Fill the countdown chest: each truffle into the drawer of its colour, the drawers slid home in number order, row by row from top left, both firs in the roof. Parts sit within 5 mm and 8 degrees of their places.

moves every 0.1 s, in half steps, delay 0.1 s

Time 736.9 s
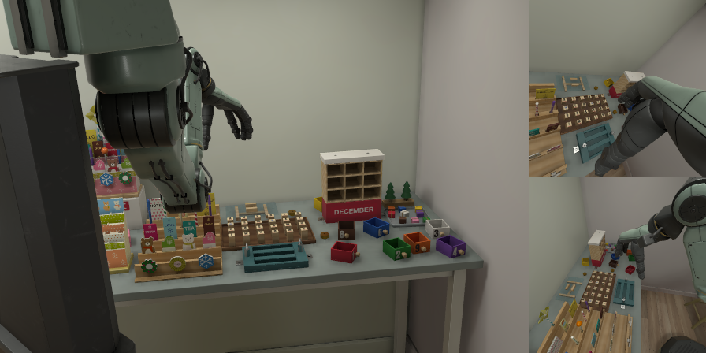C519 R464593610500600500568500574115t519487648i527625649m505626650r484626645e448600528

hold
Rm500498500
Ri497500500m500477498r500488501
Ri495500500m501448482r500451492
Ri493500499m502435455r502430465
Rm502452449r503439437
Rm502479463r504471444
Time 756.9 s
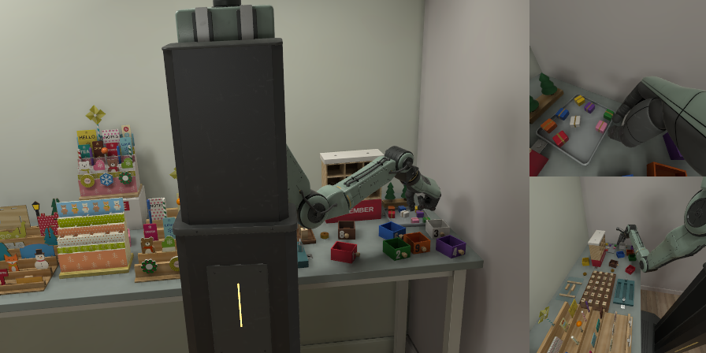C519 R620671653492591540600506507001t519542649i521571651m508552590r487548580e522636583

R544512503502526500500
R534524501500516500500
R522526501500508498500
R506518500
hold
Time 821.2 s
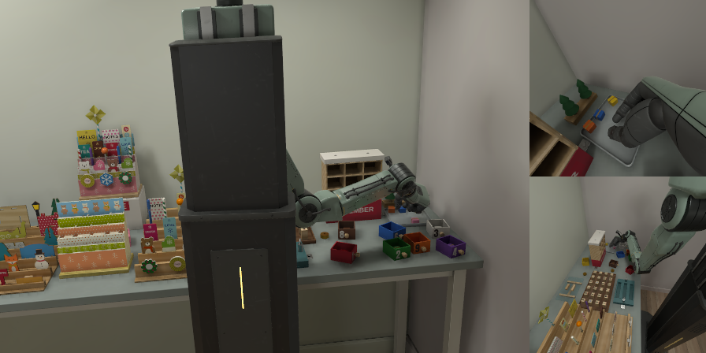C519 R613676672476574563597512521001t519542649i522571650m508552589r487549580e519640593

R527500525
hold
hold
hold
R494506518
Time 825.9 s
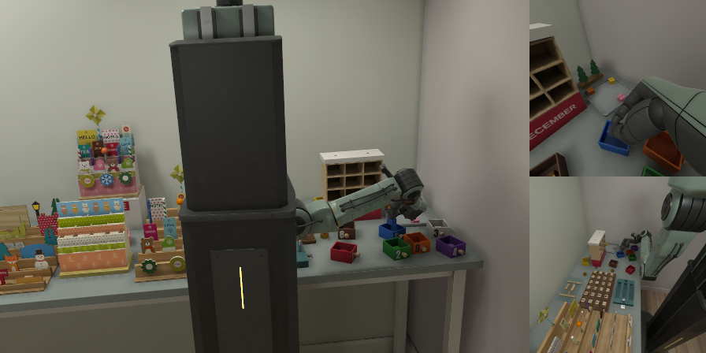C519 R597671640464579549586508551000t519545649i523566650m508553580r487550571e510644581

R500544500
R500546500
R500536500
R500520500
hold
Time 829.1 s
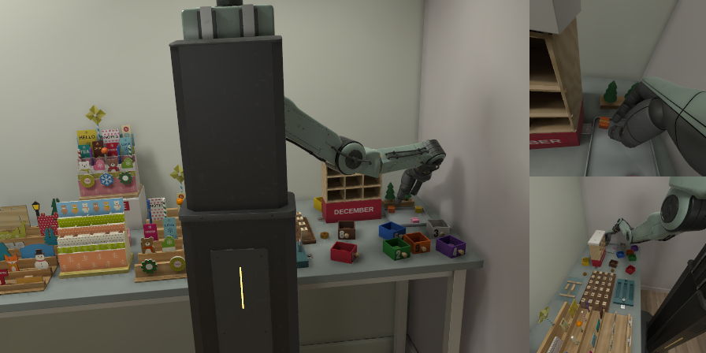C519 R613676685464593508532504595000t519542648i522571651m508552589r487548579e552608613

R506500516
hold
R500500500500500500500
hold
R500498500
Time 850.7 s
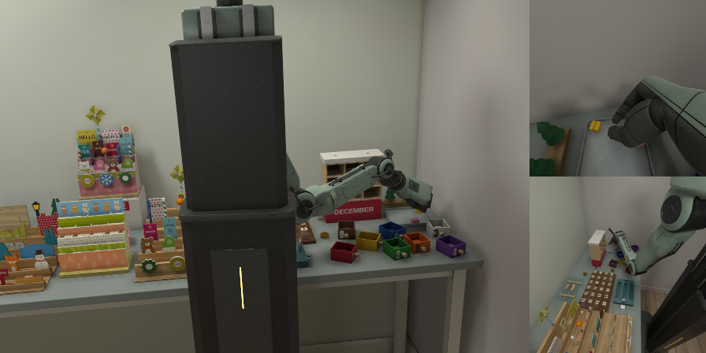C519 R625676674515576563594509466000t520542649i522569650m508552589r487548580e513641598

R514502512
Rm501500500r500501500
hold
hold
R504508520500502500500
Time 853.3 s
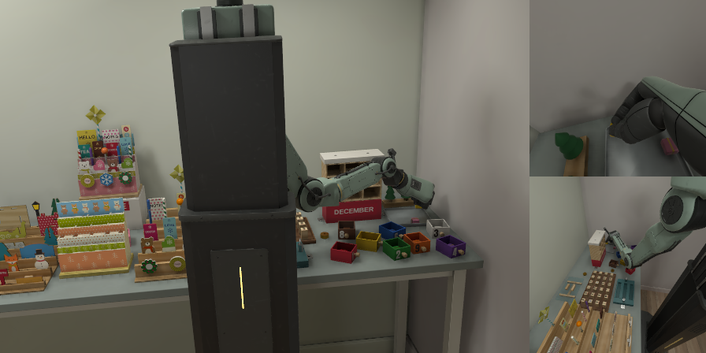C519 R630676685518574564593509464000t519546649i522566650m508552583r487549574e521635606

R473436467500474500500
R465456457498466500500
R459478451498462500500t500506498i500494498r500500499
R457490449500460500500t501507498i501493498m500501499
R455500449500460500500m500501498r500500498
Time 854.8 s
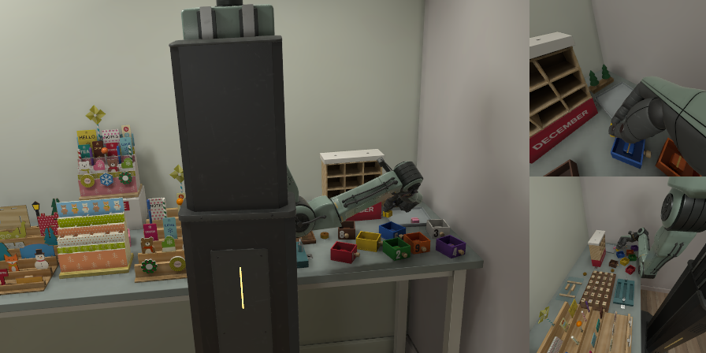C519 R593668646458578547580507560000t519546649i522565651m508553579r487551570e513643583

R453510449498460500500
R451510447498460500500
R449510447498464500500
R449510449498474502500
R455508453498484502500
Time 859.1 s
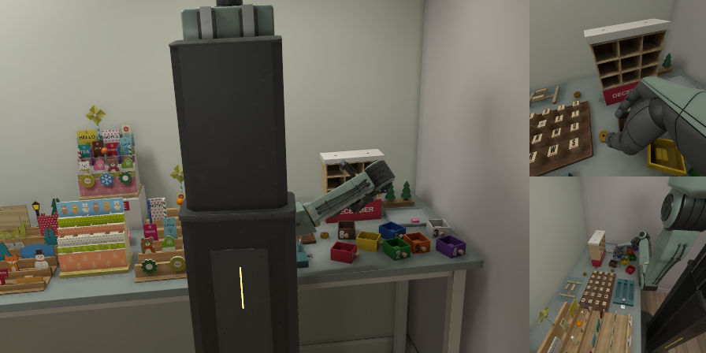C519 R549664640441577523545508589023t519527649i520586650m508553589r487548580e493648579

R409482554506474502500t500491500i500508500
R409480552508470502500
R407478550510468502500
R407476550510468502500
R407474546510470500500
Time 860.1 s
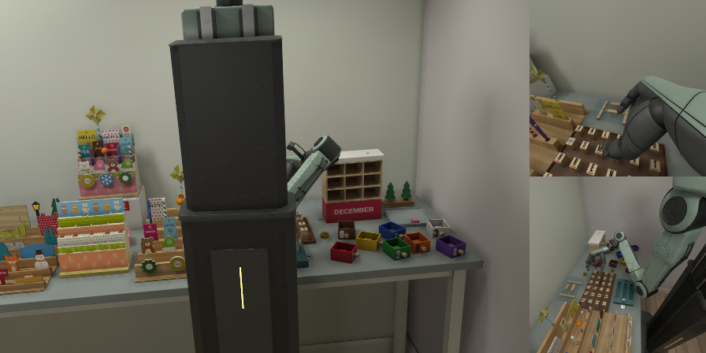C519 R497650665436577500491493599041t519514649i520597650m508553589r487548580e485649582

R407454530518472496500
R407452528518472496500
R407450528518472496500
R407448528518474494500
R407448526518474492500
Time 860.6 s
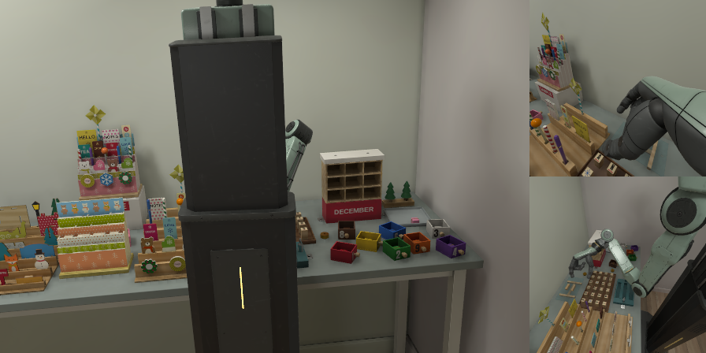C519 R471638673441581495464480591042t519514649i520597650m508553589r487548580e485648588

R407450526518474490500
R405450526520472490500
R405450528518472488500
R405450526518472488500
R403450524518472488500
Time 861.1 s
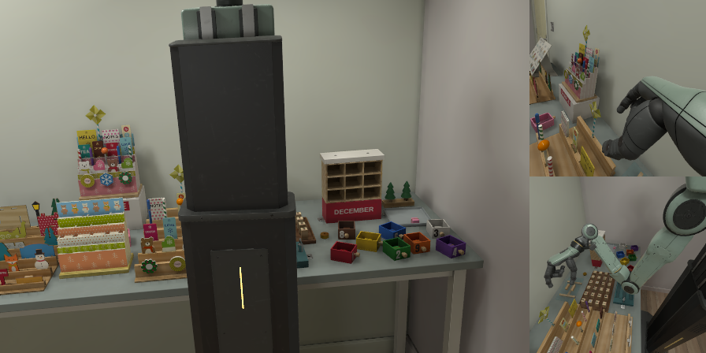C519 R445624680453588494439472574042t519514649i520597650m508553589r487548580e484645605

R400456516516472486500
R396464509516472484500
R394474497516472484500
R392486485516470484500
R395500471514470484500
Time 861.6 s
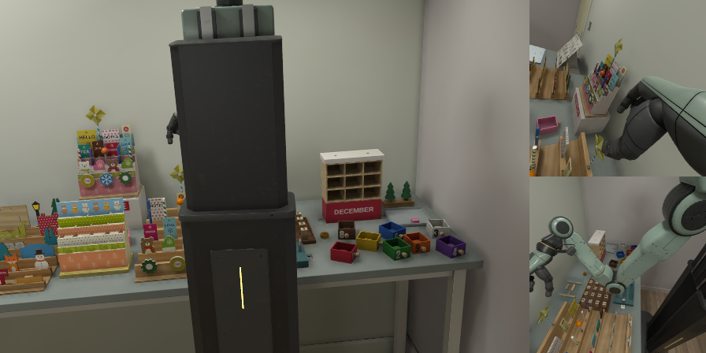C519 R417614683468595497418474550042t519514649i520597650m508553589r487548580e471637623

R401512460514470484500
R407522450514470486500
R413532442512468486500
R418540438510468486500
R425546440510468488500
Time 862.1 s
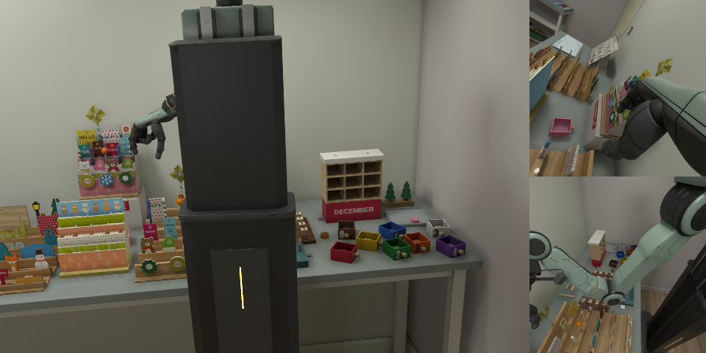C519 R391619671484599502403484521042t519514649i520597650m508553589r487548580e455635623

R433558444510468490500
R439568447508468492500
R447578455506470492500
R457588465506474494500
R469598475504478496500
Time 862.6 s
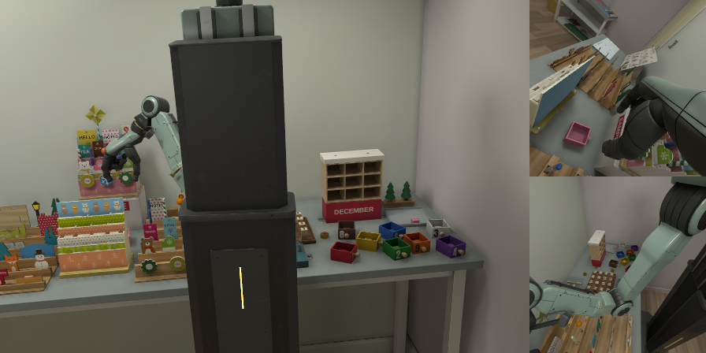C519 R373636656495600506401495489042t519514649i520597650m508553589r487548580e447637612

R480602482504482498500
R490602492502488498500
R496600498500494498500
R500588500500498500500
R502570502
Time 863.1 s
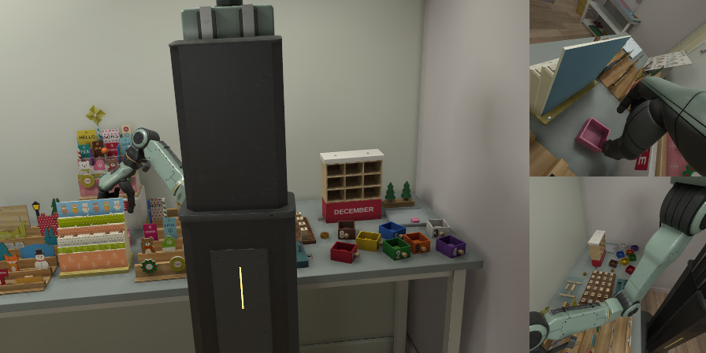C519 R368664652498600508403500475042t519514649i520597650m508553589r487548580e452642604

R502538502
hold
R500500500
hold
R500504500
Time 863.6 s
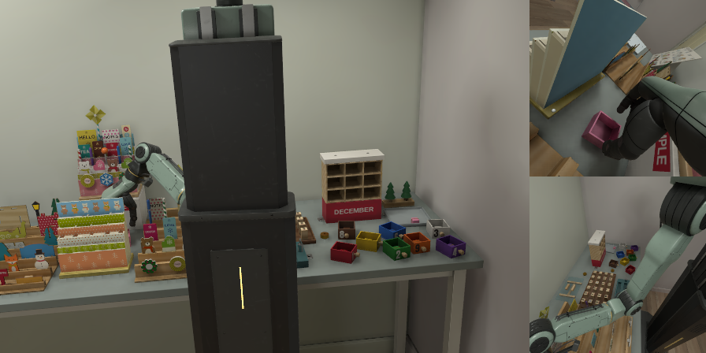C519 R368673652497600508403500474042t519514649i520597650m508553589r487548580e454643601

R502522502
R502540502
R500540502
R500532500
R500518500
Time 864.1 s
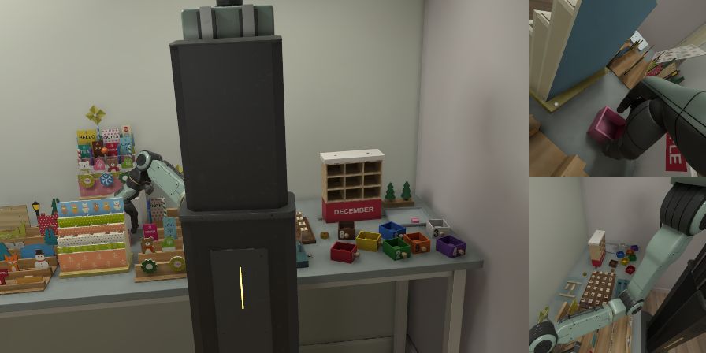C519 R368681652497600508403500474042t519514649i520597650m508553589r487548580e455643600

hold
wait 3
Rt501505500i500497500
Rt501507500i500495500
Rt500506500
Rt500504500i500495500
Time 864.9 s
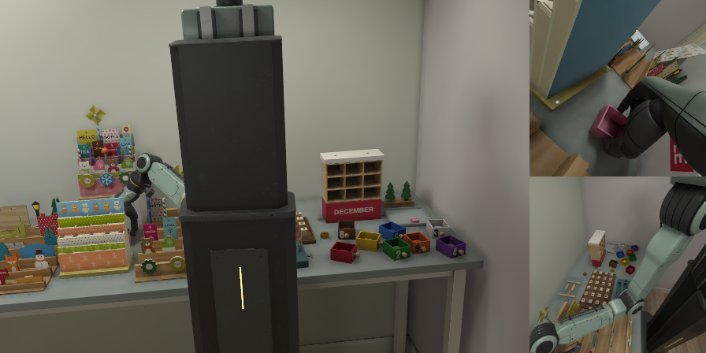C519 R368682652497600508403500475035t520519649i520594650m508553589r487548580e456644600

Rt500499500i500499500
Rt500504499i500495499m500500499r500500499
Rt501510499i501490499m500499496r500500497
Rt501513498i502488498r500500496
Rm500500496
Rt500514498i501487498m500500496r500500496
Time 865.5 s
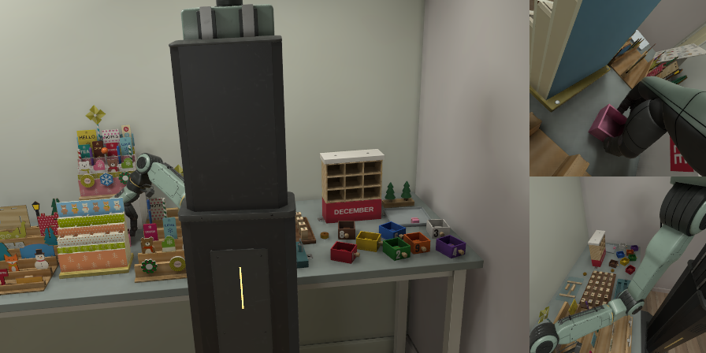C519 R368682652497600508403500475032t520521648i520591650m508552586r487548576e456644600

R500488500t501513498m500500496
R500468500m500500496r500500497
R500440500m500500496r500501497
R502414500
R502400500500498502500m500500497r500501497
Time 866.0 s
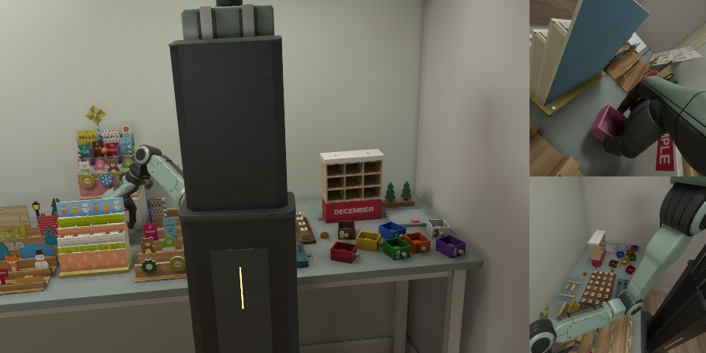C519 R368673652497600509403499475032t520521648i519591650m508552580r487549571e455643601

R500394500502498506500
R502392500500498506500m500501498r500501498
R506392502500498508500
R512394508500500510500m500501498r500502498
R522398515500502510500
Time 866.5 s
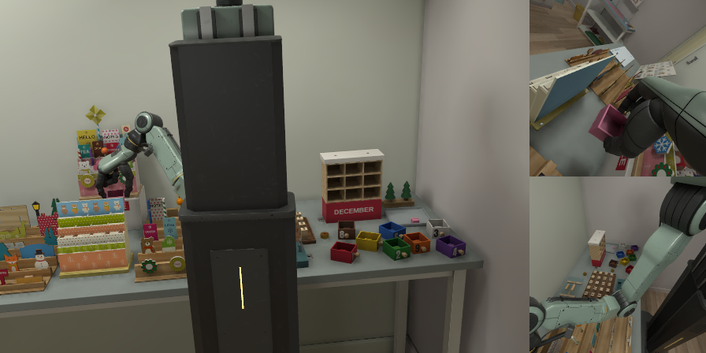C519 R369643652490599510404493473032t520521648i519591650m508553577r487550569e449639608

R533402525500504510500
R545410533500508512500
R557420543498514514500
R565430550498520514500
R555452541498516512500
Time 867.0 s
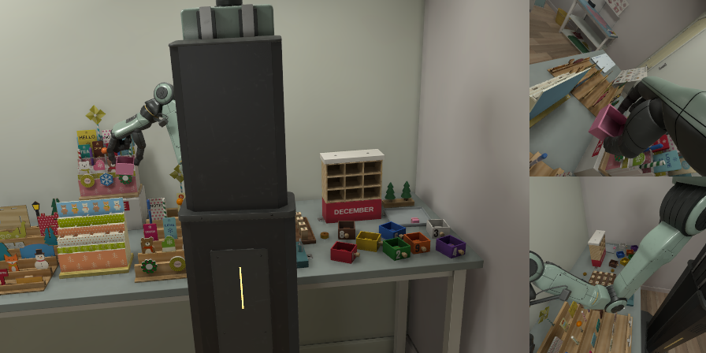C519 R380618661479597512403481482032t520521648i519591650m508554575r487552567e449635619

R526478519498508506500
R504496504
R496502498500500498500
hold
R518490514498506502500
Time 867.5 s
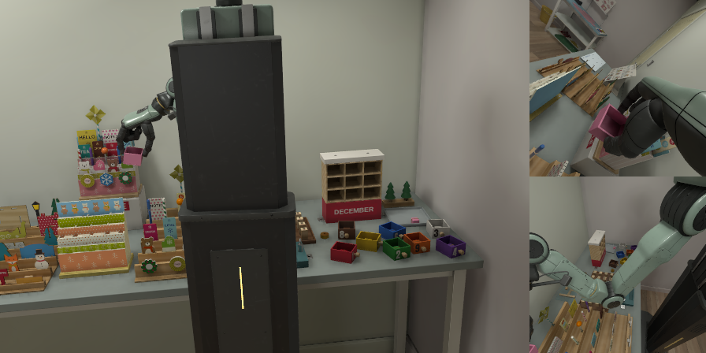C519 R385614665476596513403478488032t520521648i519591650m508554575r487552567e453634623

R551472539496520510500
R575462558494528514500
R584462562492530516500
R581464560492530514500
R581466558490530514500t500513498
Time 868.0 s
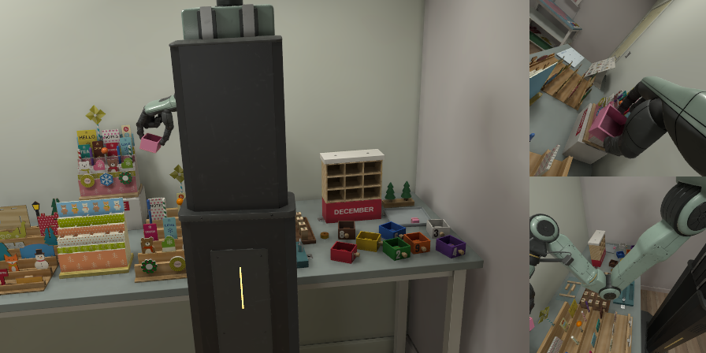C519 R401605678468594514406467510032t520521648i519591650m508554575r487552567e461633628

R585470554490532514500
R593480548490532512500
R601494536488530510500
R605506521486530508500
R602520506486530508500
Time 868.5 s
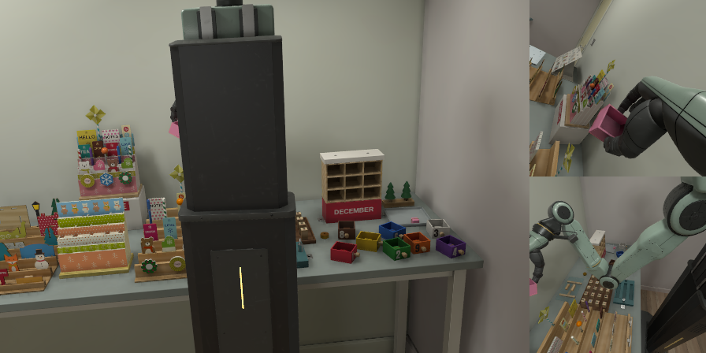C519 R427600690461591514418459540032t519521648i519591650m508554575r487552567e476633631

R598534492486530506500
R593546478484530504500
R587554470484530502500
R583558464484532500500
R581558462484532498500
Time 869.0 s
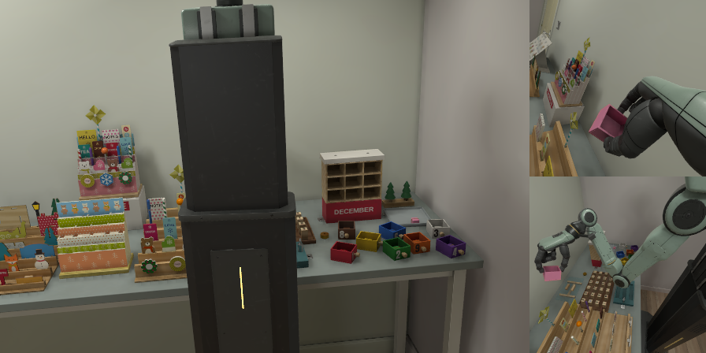C519 R454611686459590513437461567032t519521648i519591650m508554575r487552567e487641616

R579560462482532496500
R579560462482532494500
R579558464482532494500
R579558464482532492500
R577556464484532490500
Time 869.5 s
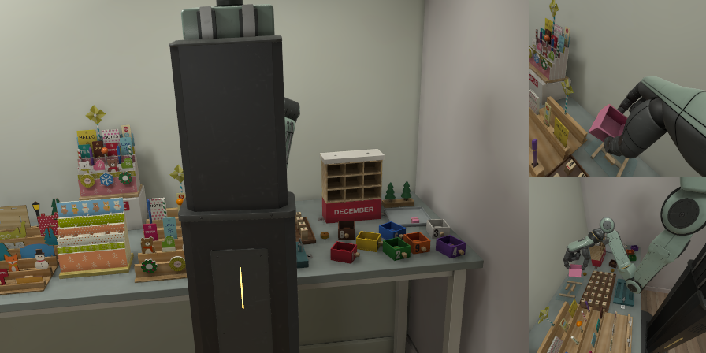C519 R476627676464593511462475589032t519521648i519591650m508554575r487552567e488647596

R577556464484532488500
R575556464484532488500
R575554466486532486500
R573552466486532486500
R573554466486534486500
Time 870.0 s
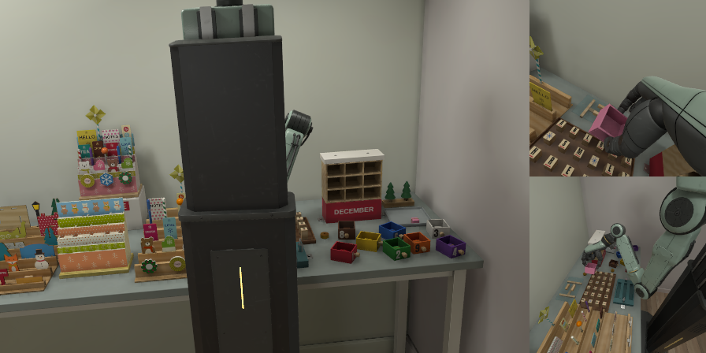C519 R498642666476597507490490599032t519521648i519591650m508554575r487552567e484649583

R575552468488534486500
R577550472488534484500
R579546474488534484500
R581544478490532486500
R586540484490532486500
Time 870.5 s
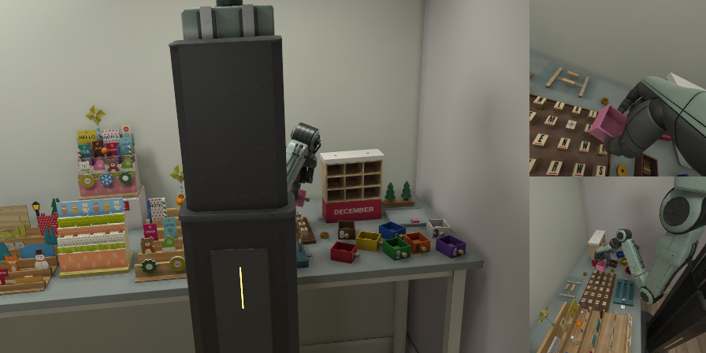C519 R520655658488599502522500597032t519521648i519591650m508554575r487552567e478649575

R590534490492534484500
R592528496492536484500
R596522500492536486500
R600518506494534486500
R602512514496530488500
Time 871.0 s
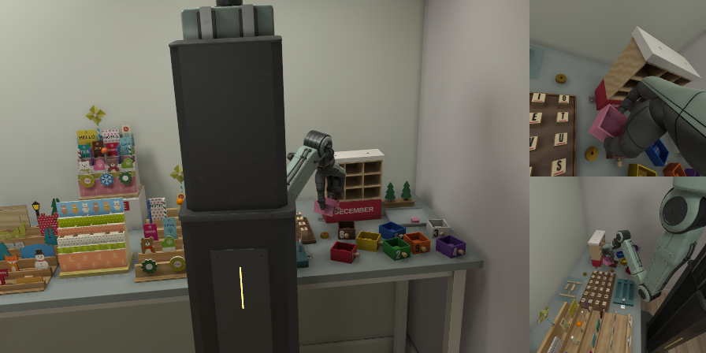C519 R547663656498600497553503585032t519521648i519591650m508554575r487552567e481649578

R604512515496526488500
R604516517498520490500
R596528518498514492500
R582540514498510492500
R558550511
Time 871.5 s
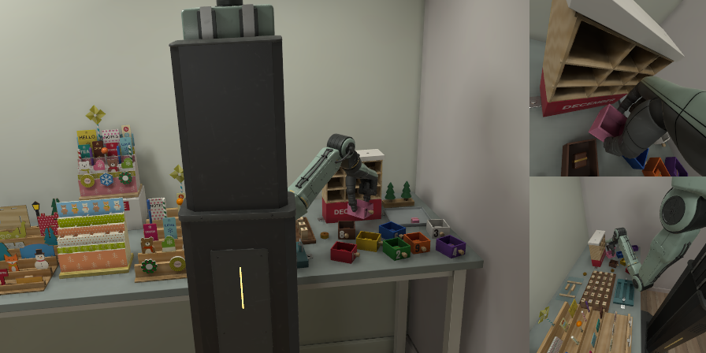C519 R575669659504600494569501572032t519521648i519591650m508554575r487552567e493647588

R528556505500502496500
R508544504
hold
R498504502
hold
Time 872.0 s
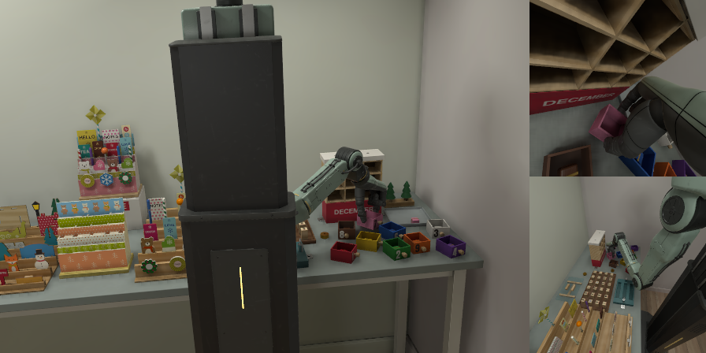C519 R581679660506600494571500571032t519521648i519591650m508554575r487552567e495647588

hold
R498506500
R498512500
R498514500
R498514498
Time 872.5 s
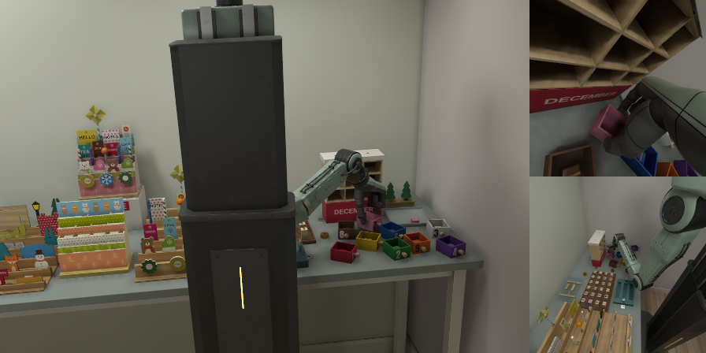C519 R581681660506600494571500571032t519521648i519591650m508554575r487552567e494647588

hold
hold
hold
Rt500510499i502490499
Rt500503500i501497500
Rt500499500i500501500
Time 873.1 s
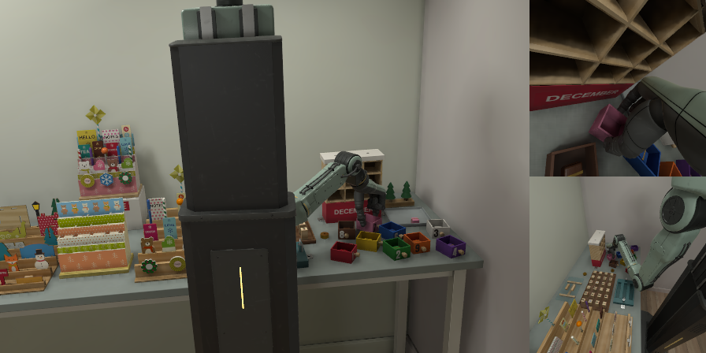C519 R580683660506600494571500571032t519521648i520591650m508554575r487552567e493647587

hold
Rt500499500i499501500
hold
Rt500497500i500503500
Rt500494500i500506500m500499504r500499504
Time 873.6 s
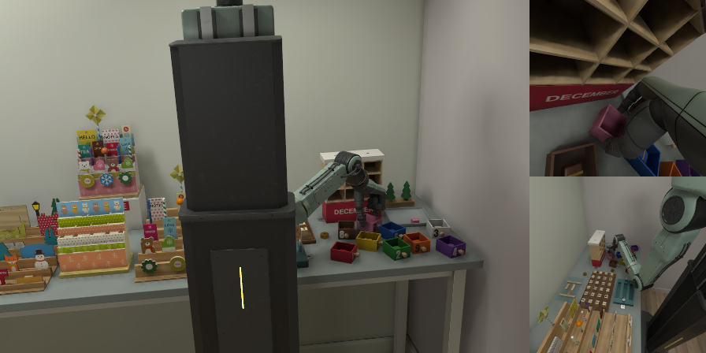C519 R580683660506600494571500571036t519519649i519593650m508554575r487552567e493647587

Rt500495500m500499507r500499506
Ri500503500m500500507r500499506
Rm500500507r500499507
Rm499500507r500499506
R500498500m499500506r500498505
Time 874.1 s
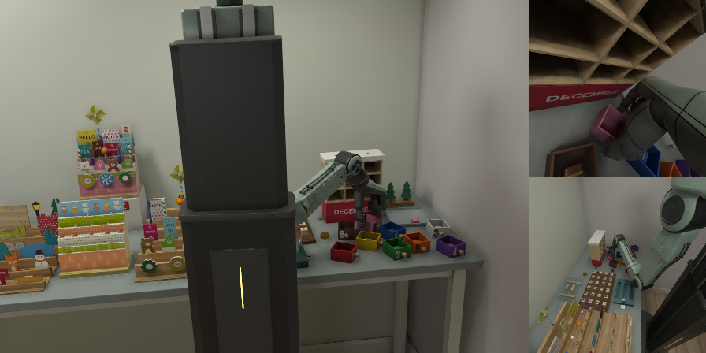C519 R580683660506600494571500571043t519514649i519599650m508553584r487550576e493647587

R500490500
R500480500m500500502
R500474500r500500501
R502470500
R514476498500502500500
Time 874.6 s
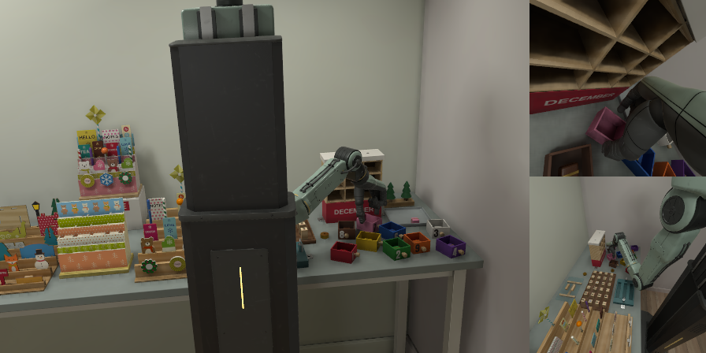C519 R580678660506600494571500571043t519513649i519599650m508553590r487548580e494647588

R526486497
R520494498502502502500
hold
R500498500500500500500
hold
